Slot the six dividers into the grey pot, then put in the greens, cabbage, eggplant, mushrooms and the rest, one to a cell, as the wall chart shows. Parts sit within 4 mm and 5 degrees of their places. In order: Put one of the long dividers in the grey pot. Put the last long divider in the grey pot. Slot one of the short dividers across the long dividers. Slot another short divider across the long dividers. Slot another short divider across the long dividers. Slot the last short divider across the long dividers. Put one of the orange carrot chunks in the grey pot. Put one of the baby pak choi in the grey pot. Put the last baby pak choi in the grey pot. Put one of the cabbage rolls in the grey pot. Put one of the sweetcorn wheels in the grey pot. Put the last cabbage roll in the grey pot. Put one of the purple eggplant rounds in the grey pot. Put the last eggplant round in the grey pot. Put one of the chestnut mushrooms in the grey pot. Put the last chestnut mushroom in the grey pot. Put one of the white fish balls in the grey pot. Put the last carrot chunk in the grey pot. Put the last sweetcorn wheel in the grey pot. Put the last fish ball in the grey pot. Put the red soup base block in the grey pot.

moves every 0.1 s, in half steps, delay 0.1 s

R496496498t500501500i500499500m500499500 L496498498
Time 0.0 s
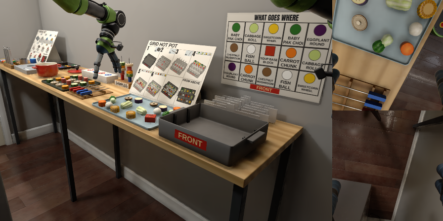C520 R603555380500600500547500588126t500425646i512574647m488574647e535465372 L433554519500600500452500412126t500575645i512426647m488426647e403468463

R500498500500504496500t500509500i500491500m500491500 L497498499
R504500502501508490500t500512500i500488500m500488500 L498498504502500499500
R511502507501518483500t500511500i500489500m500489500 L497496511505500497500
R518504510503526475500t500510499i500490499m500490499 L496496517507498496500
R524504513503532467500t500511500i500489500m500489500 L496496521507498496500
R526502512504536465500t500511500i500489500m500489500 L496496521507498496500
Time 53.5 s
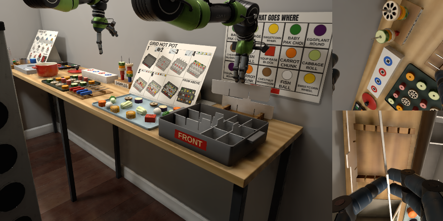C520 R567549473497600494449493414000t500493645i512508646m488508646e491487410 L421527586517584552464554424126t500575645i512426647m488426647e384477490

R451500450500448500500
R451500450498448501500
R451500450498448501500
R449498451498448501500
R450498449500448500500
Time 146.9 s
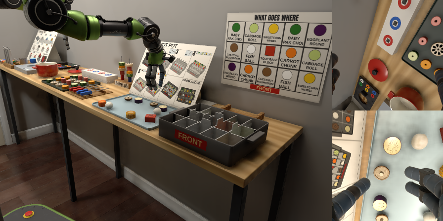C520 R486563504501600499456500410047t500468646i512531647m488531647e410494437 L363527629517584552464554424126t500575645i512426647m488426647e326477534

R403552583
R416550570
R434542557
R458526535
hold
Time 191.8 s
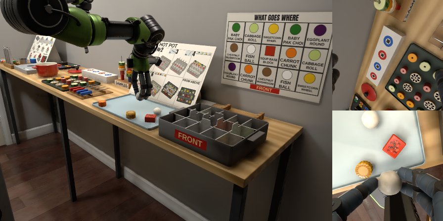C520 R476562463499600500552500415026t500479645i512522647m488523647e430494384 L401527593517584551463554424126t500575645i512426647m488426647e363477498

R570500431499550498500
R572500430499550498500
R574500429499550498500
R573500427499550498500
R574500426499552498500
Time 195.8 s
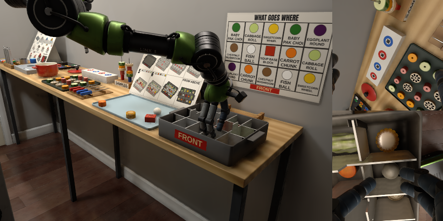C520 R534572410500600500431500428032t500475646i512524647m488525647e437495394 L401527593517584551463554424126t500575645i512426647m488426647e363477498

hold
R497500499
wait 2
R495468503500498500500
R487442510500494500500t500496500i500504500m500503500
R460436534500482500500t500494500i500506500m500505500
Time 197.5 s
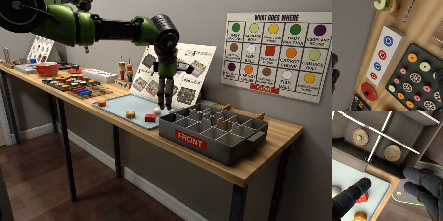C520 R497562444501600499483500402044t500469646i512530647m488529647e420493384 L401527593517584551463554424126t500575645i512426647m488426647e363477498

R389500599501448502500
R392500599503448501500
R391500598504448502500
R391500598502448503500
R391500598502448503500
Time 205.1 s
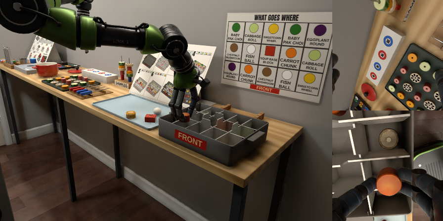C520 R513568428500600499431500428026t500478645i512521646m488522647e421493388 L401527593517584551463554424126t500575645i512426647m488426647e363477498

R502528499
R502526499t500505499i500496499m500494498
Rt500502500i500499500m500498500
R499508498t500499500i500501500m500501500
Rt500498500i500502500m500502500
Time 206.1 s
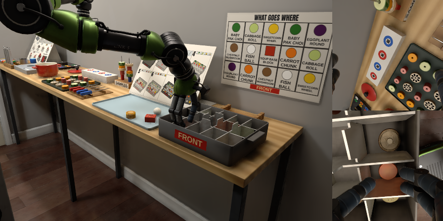C520 R513573428500600499431500428033t500474646i512524647m488525647e423493388 L401527593517584551463554424126t500575645i512426647m488426647e363477498

Rm500502500
hold
hold
Rm500502500
hold
R498500497m500503500
hold
Rm500503500
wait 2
R496470498m500504500
R494444501500496500500t500496499i500503500m500507500
R481434514502484499500t500493499i500507500m500510500
R466446528500470500500m500505500
R454466540500458500500t500496500m500501500
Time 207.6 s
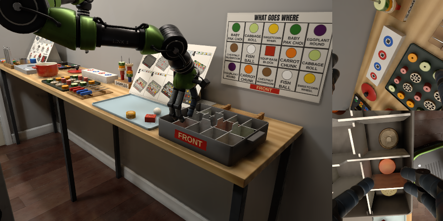C520 R513567429500600499432500427041t500471645i512527647m488531646e421493388 L401527593517584551463554424126t500575645i512426647m488426647e363477498

R449482548501452502500
R448494549501450502500
R446498550501450502500
R445500548503452501500
R445498548503450501500
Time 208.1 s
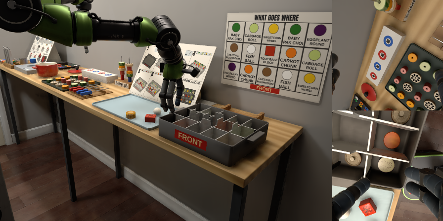C520 R503563438500600499458500409047t500467645i512531647m488532646e419492384 L401527593517584551463554424126t500575645i512426647m488426647e363477498

R447498547503450501500
R448498546501450502500
R452500541501450502500
R456500539501450502500
R458500535501450502500
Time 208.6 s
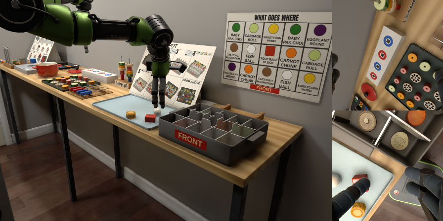C520 R493562447500600500490500400047t500467645i512531647m488532646e420492382 L401527593517584551463554424126t500575645i512426647m488426647e363477498

R462498533501452502500
R464498529501452502500
R467498527501450502500
R471500525501450502500
R471500525500450500500
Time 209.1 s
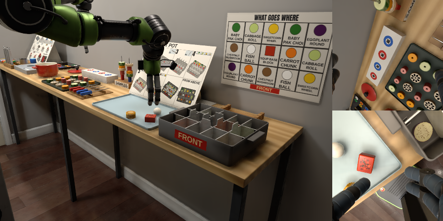C520 R485563454500600500524500403047t500467645i512531647m488532646e424493382 L401527593517584551463554424126t500575645i512426647m488426647e363477498

R472500524500450500500
R471500525500450500500
R462508533501452502500
R448522546501454502500
R432540561501462502500
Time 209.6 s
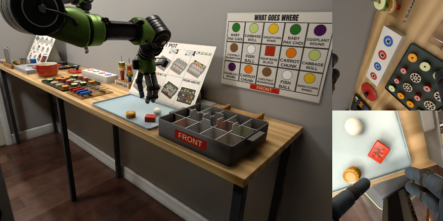C520 R480563459500600500555500417047t500467645i512531647m488532646e428494384 L401527593517584551463554424126t500575645i512426647m488426647e363477498

R422552571501470502500
R425552565501480502500
R436544553500486500500
R459528532
hold
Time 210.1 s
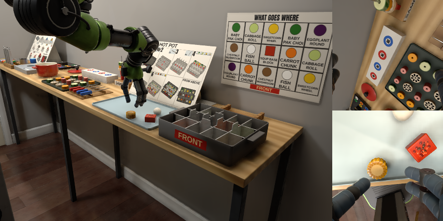C520 R466572471500600499571500430047t500467645i512531647m488532646e435495388 L401527593517584551463554424126t500575645i512426647m488426647e363477498

R491504505
hold
hold
hold
R500518500
R500538500
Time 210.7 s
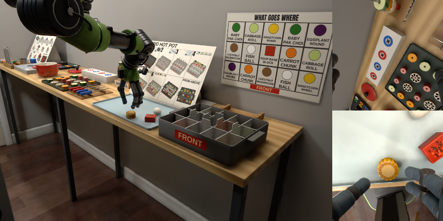C520 R463574474500600500572500431047t500467645i512531647m488532646e435495389 L401527593517584551463554424126t500575645i512426647m488426647e363477498

R499552498
R499552498503500501500t500504500i500496500m500496500
R499538498t500505500i500495500m500495500
R500524500i500495500m500495500
R499512498t500505500i500495500m500495500
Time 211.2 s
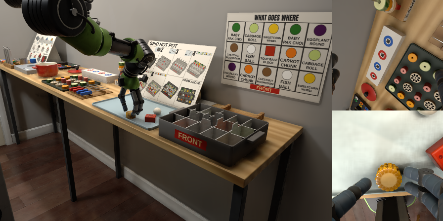C520 R463582474500600500572500431042t500470645i512529647m488529646e437495391 L401527593517584551463554424126t500575645i512426647m488426647e363477498

Rt500505500i500495500m500495500
Rt500505500i500495500m500495500
Rt500505500i500495500m500495500
Rt500501500i500499500m500499500
Rt500504499i500497499m500497499
R501484497t500507497i500495498m500496498
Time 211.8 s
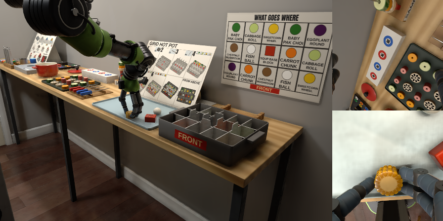C520 R463584474500600501572501431032t500475646i512524647m488524647e437495392 L401527593517584551463554424126t500575645i512426647m488426647e363477498

R499456498
R515426493t500507498i500494499m500494499
R542410484
R576408475500502500500
R600416464
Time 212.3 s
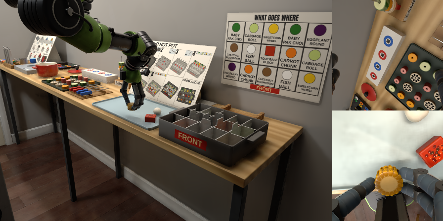C520 R467573473500600501572501431030t500476645i512523647m488523647e436495389 L401527593517584551463554424126t500575645i512426647m488426647e363477498

R618434458500504500500
R630456455498506501500
R638474453497508499500
R641488451497508499500
R643494450
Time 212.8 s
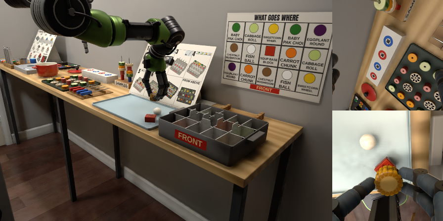C520 R490562465499600501569502428030t500476645i512523647m488523647e438495394 L401527593517584551463554424126t500575645i512426647m488426647e363477498

R643498450499504498500
R641498451499500498500
R641498451
R641498451499496498500
R641498451499494498500
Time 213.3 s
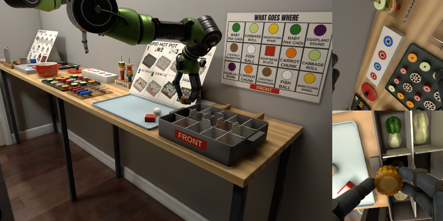C520 R519562456499600501568501427030t500476645i512523647m488523647e453493402 L401527593517584551463554424126t500575645i512426647m488426647e363477498

R641498451499492498500
R639498452499492498500
R619508457
R583528470
R545536482500498500500
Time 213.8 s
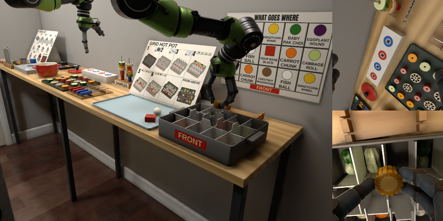C520 R546563447499600501572501430030t500476645i512523647m488523647e477485407 L401527593517584551463554424126t500575645i512426647m488426647e363477498

hold
R505512497
hold
R497498499499500498500
hold
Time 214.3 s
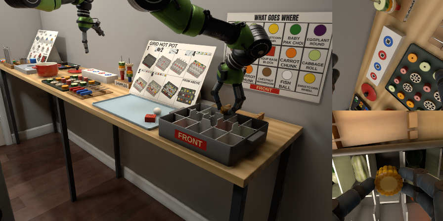C520 R550568446499600501572501431030t500476645i512523647m488523647e486481409 L401527593517584551463554424126t500575645i512426647m488426647e363477498

hold
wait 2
R497498499
R497504499
R496516498
R495520496t500503499i500497499m500497499
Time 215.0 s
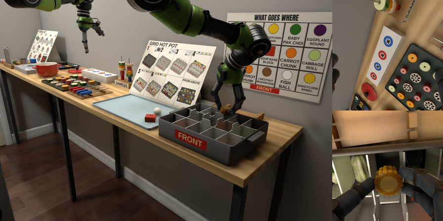C520 R549568446500600500572501431030t500476645i512523647m488523647e485481409 L401527593517584551463554424126t500575645i512426647m488426647e363477498

Rt500501500i500499500m500499500
R496506498t500498500i500502500m500502500
Rt500497500i500503500m500503500
Rt500497500i500503500m500503500
hold
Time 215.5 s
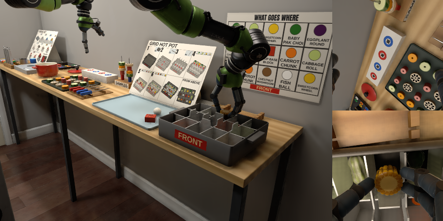C520 R549571445500600500572500431035t500474645i512525647m488525647e486480409 L401527593517584551463554424126t500575645i512426647m488426647e363477498

Ri500503500m500502500
Ri500502500
Ri500501500
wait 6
R491468505500504500500
R480442510500508500500t500497500i500502499m500502499
R455440526500522500500
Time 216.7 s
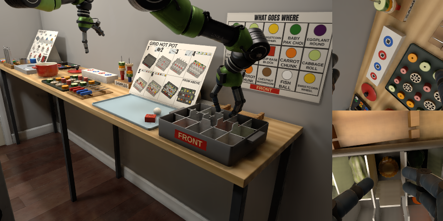C520 R549569446500600500571500430039t500472645i512528647m488528647e486480409 L401527593517584551463554424126t500575645i512426647m488426647e363477498

R430458538500536500500i500502500m500502500
R409478551500546500500
R401490556500550500500
R398496560502552499500
R398498560502552499500
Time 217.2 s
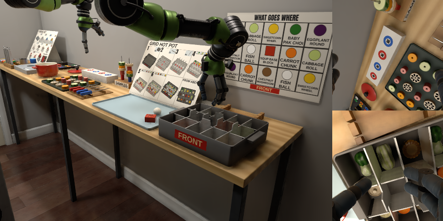C520 R535562454500600500551500414044t500470645i512530647m488530647e468489406 L401527593517584551463554424126t500575645i512426647m488426647e363477498

R398498560502554499500
R398498560502554499500
R396498559503554501500
R396498559503552501500
R397498561503552501500
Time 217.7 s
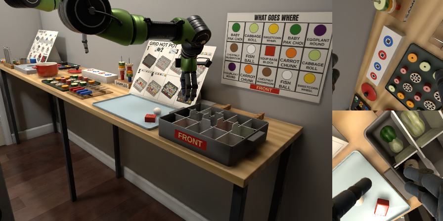C520 R515562466500600500517500401044t500469645i512530647m488530647e449494401 L401527593517584551463554424126t500575645i512426647m488426647e363477498

R397504561502552499500
R398522560502550499500
R402544558502546499500
R419558548503534501500
R441562534503524501500
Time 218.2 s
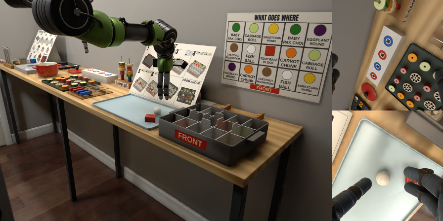C520 R496566478501600499483499401044t500469645i512530647m488530647e439495395 L401527593517584551463554424126t500575645i512426647m488426647e363477498

R467546518
R484526508
R494510501
hold
hold
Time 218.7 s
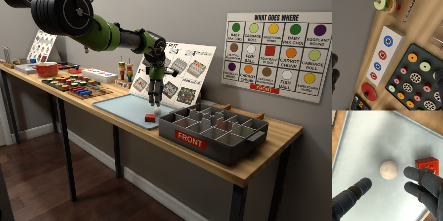C520 R490574482500600500476500403044t500469645i512530647m488530647e439495395 L401527593517584551463554424126t500575645i512426647m488426647e363477498

hold
hold
hold
R501500497
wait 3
R498518497
R498538497
R498552497
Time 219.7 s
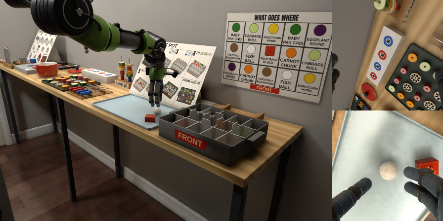C520 R490574482500600500476500403044t500469645i512530647m488530647e439495395 L401527593517584551463554424126t500575645i512426647m488426647e363477498

R499552498t500504500i500495500m500496500
R499538498m500495500
R498524497t500504500i500494500m500495500
Rt500504500i500494500m500495500
R499504498t500504500i500494500m500495500
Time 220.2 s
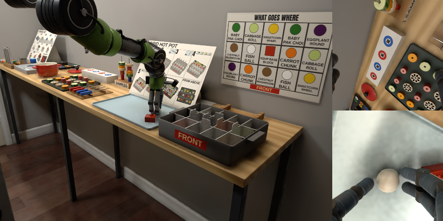C520 R490583482500600500476500403036t500473645i512525647m488526647e441495398 L401527593517584551463554424126t500575645i512426647m488426647e363477498

Rt500504500i500494500m500495500
Rt500504500i500494500m500495500
Rt500499500i500499500m500495500
Rm500498500
R499482498t500504499i500496498m500498499
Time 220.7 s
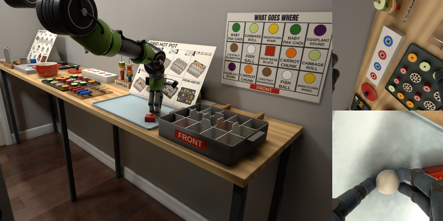C520 R490584482500600500476500403027t500476646i512520647m488520647e441495398 L401527593517584551463554424126t500575645i512426647m488426647e363477498

R501454497m500499499
R506420491500502500500
R519392477500504500500
R538392455500512500500
R562412429500522500500
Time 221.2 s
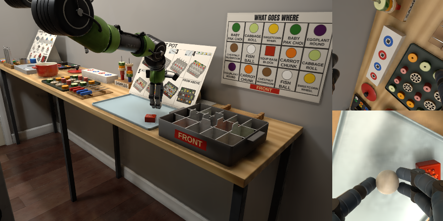C520 R491574481500600501475501403026t500477645i512520647m488520646e439495395 L401527593517584551463554424126t500575645i512426647m488426647e363477498

R583442409498534501500
R595470395498542501500
R602486391497544499500
R604496387499546498500
R604500387499544498500
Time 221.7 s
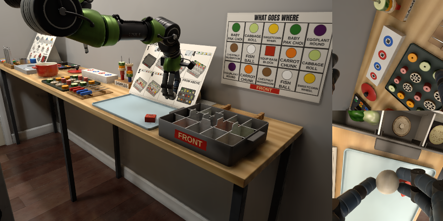C520 R506562464500600501455500411026t500477645i512520647m488520646e435495391 L401527593517584551463554424126t500575645i512426647m488426647e363477498

R603500385499544498500
R589512401499538498500
R564532428497528499500
R535540457
R516532481
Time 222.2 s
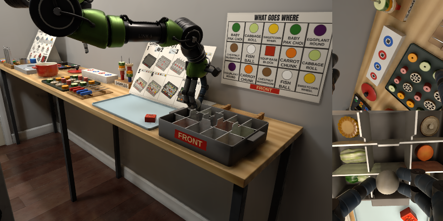C520 R525564444500600501433500426026t500477645i512520647m488520646e436495393 L401527593517584551463554424126t500575645i512426647m488426647e363477498

hold
hold
hold
hold
R497510499
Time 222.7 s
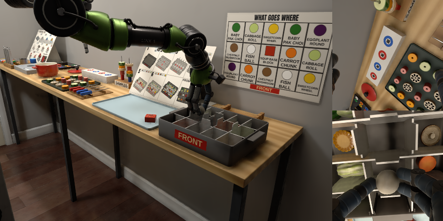C520 R527568442500600499431500428026t500477645i512520647m488520646e438495394 L401527593517584551463554424126t500575645i512426647m488426647e363477498

R497522499
R497528499
R499526498t500503500i500498500
Rt500501500i500499500m500499500
Rt500499500i500501500m500501500
